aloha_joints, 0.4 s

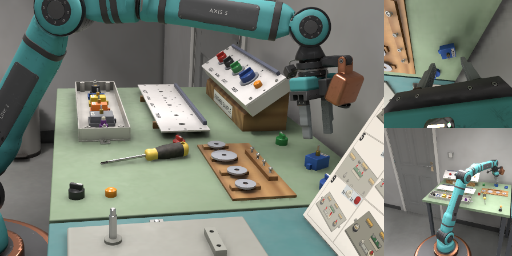R joints 4 24 72 -10 74 43, 935 -91 84, 17 -17 -97, 70 71 0, 60. Base. Camera 774 -1249 448, -10 95 -31, 99 11 4
[0.062, 0.418, 1.250, -0.170, 1.287, 0.745, 0.54, 0.000, 0.000, 0.000]

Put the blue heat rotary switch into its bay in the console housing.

[0.063, 0.427, 1.249, -0.176, 1.278, 0.761, 0.54, 0.000, 0.000, 0.000]
